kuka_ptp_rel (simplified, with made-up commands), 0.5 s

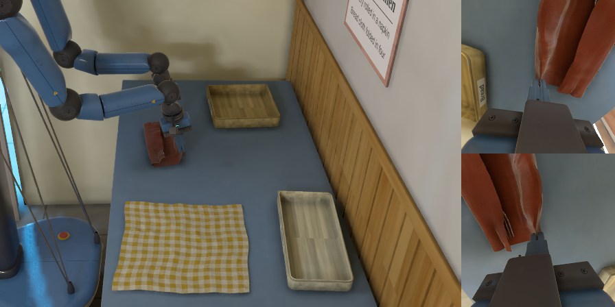R joints -18 16 78 -2 -83 -81, 556 -64 57, 20 4 -98, 97 15 21, 2. L joints -12 8 89 -4 -86 -69, 525 140 57, 20 3 -98, -97 -16 -21, 2. Torso joints 762. Base. Camera 493 -1739 1201, 11 81 -57, 99 -10 6

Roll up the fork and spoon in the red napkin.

R: PTP_REL {A1 -3.78, A2 -21.61, A3 21.30, A4 -5.64, A5 18.01, A6 5.37}
R: GRIP(0.0)
L: PTP_REL {A1 -10.01, A2 -19.68, A3 16.41, A4 -12.46, A5 17.97, A6 12.86}
L: GRIP(0.0)
SET_base({forward -0.4, left 0.0, turn_left 0.00})
